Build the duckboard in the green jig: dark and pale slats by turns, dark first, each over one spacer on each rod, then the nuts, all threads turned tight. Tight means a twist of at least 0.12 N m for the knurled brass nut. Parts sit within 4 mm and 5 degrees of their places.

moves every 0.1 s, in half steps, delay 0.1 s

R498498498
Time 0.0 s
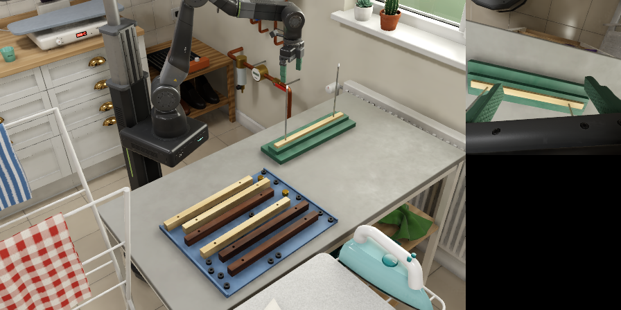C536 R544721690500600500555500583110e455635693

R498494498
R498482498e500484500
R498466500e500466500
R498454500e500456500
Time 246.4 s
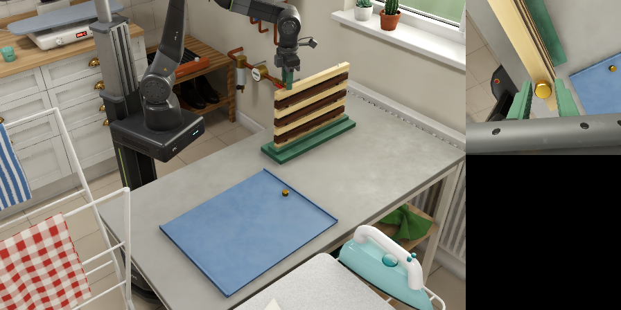C536 R536706641500600500539500408030e454609662

R496498501500388500500
R496498501500388500500
R498500498500388500500
R498500498500388500500
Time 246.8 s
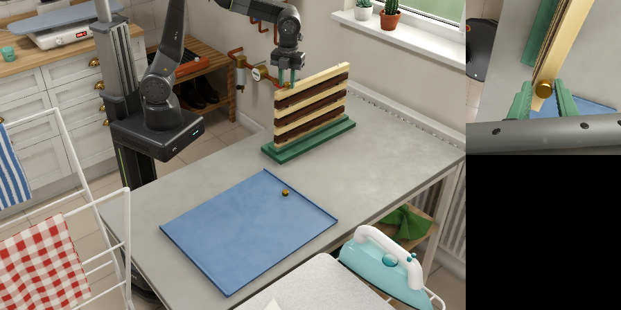C536 R536706641500600500598500478030e454609662

R498498498500388500500
R498498500502388500500
R498498500502388500500
R498500500500388500500
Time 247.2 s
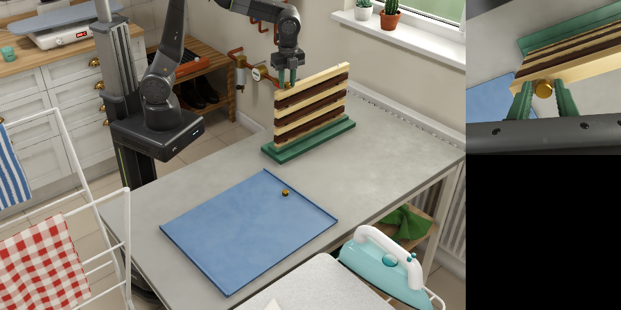C536 R536706641500600500582500558030e454609662

R498498500500388500500
R498498500500388500500
R498498498500390498500
R496500499500388498500
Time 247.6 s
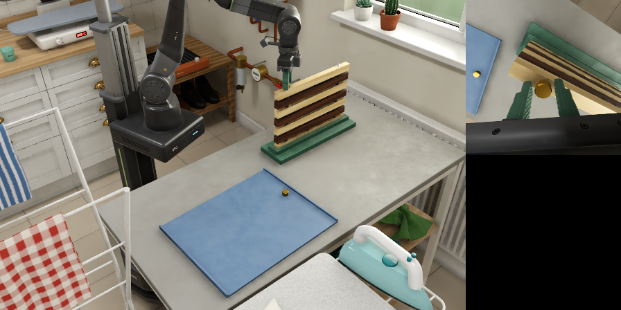C536 R536706641500600500522500598030e454609662

R496500501500388500500
R498498500500388500500
R498498500500388500500
R498498498498388500500
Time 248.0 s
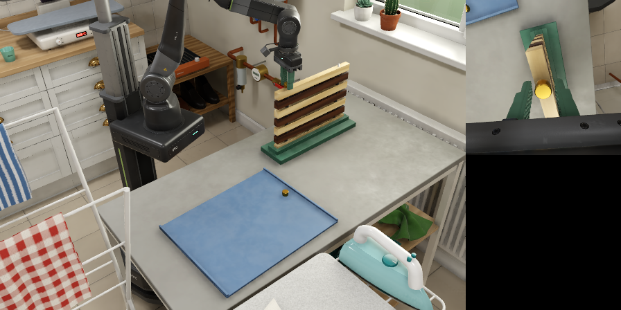C536 R536706641500600501434499575030e454609662

R498500500498388498500
R498500500500388500500
R498498498500388500500
R498498498500388500500
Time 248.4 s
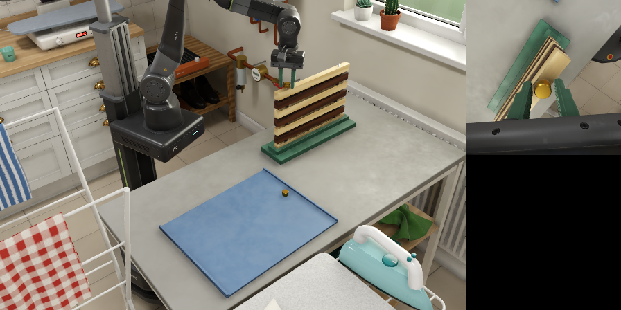C536 R536706641500600500401500512030e454609662

R496498501500388500500
R498498500500388500500
R498498500500390500500
R498500500500400500500
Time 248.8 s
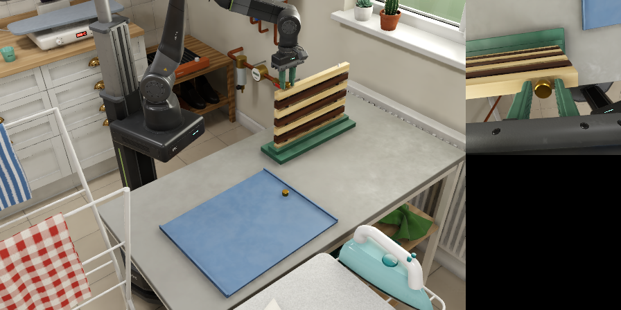C536 R536706641500600500425500434030e454609662

R498500500500416500486
R498498498502442500500
R498498498502468500500
R496498499500488498500
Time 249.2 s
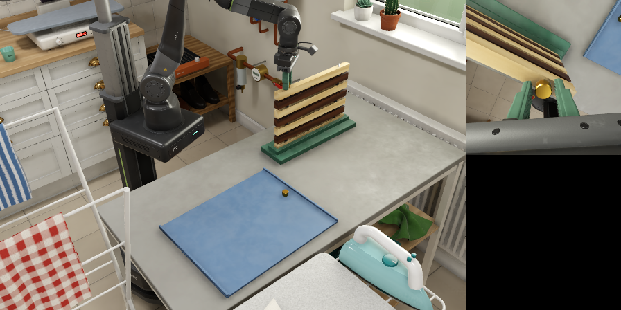C536 R536706641500600500469500405030e454609662

hold
R496498501500500500500
hold
R498498498500500500493
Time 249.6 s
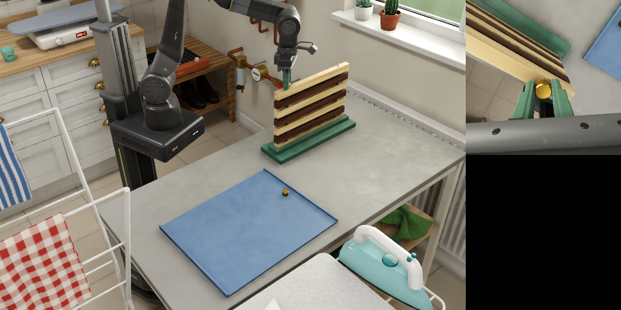C536 R536706641500600500472500404021e454609662

R498498500500500500504
hold
hold
R498498500500546500500
R498498498500594500500
